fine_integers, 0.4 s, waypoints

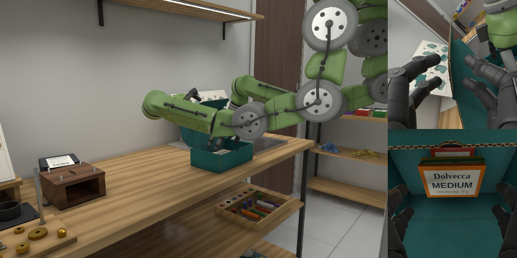R 520 20 86, 37 0 -93, -1 100 0, 118, tips 18 -67 147, 18 67 147, -18 67 147, -18 -67 147. L 573 112 239, 17 -98 -14, -67 -1 -74, 30, tips 18 23 146, 18 -23 147, -18 -23 147, -18 23 146. Base. Camera -161 911 377, 68 -71 -20, -73 -69 -1
52005,2038,8571,-198,27654,7,11763,1822,-6707,14692,1842,6656,14667,-1842,6711,14677,-1842,-6694,14652,57319,11171,23852,9179,-19232,17859,3040,1842,2299,14645,1842,-2341,14660,-1842,-2315,14685,-1842,2261,14644,0,0,0

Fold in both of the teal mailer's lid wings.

51966,1019,10369,-197,27654,15,11405,1822,-6407,14692,1842,6356,14667,-1842,6511,14677,-1842,-6394,14652,57315,12248,23780,9251,-19259,17852,3284,1842,2499,14645,1842,-2541,14660,-1842,-2515,14685,-1842,2561,14644,11,-54,-2
